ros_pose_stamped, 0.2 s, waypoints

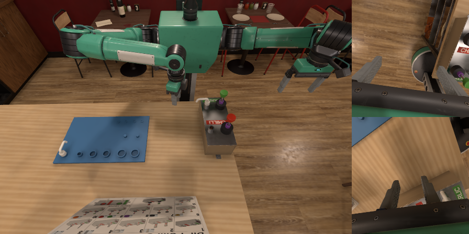R 460 -69 219, 0 0 -100, -95 32 0, 42. L 501 401 317, 0 0 -100, 0 -100 0, 110. Base. Camera 987 -64 758, -62 -1 -79, -1 100 -1
right_pose: {position: {x: 0.4596, y: -0.0686, z: 0.2194}, orientation: {x: -0.582, y: 0.813, z: 0.001, w: 0.000}}
right_gripper: {position: 0.0424}
left_pose: {position: {x: 0.5012, y: 0.4011, z: 0.3166}, orientation: {x: 1.000, y: 0.001, z: -0.001, w: 0.001}}
left_gripper: {position: 0.1100}
base: {forward: 0.0000, left: 0.0000, turn_left: 0.000}

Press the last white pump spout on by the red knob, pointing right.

right_pose: {position: {x: 0.4783, y: -0.1231, z: 0.2157}, orientation: {x: -0.531, y: 0.847, z: -0.003, w: 0.001}}
left_pose: {position: {x: 0.5013, y: 0.4008, z: 0.3168}, orientation: {x: 1.000, y: 0.001, z: -0.001, w: 0.000}}
base: {forward: 0.0002, left: 0.0000, turn_left: 0.000}
